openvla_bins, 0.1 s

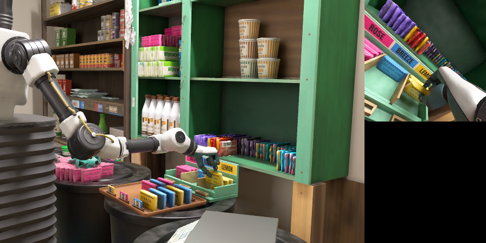R 115 193 1534, 37 90 23, 75 -44 49, 6, tips 15 32 124, 16 60 125, 6 45 63, -10 43 56, -22 42 51. Base. Camera 1087, 2 -99 -11

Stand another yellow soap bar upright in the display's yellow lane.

129 133 129 128 128 128 0 129 128 128 128 128 128 128 128 128 128 128 128 128 128 128 128 128 128
